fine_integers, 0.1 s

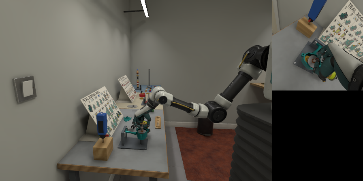R 572 -301 897, -3 5 -100, 97 -23 -4, 6, tips 18 31 107, 18 61 108, 6 45 63, -10 43 56, -22 42 51. Base. Camera 686 526 1300, -10 -97 -21, -99 11 -2
57174,-30063,89744,-24231,-19119,-141,647,1755,3143,10678,1821,6061,10758,645,4519,6277,-1001,4262,5588,-2205,4197,5096,0,0,0

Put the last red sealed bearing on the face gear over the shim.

57204,-30172,89721,-23501,-18574,-1662,0,1790,3358,10507,1853,5650,10584,647,4444,6257,-1009,4278,5554,-2170,4203,5110,-4,5,1
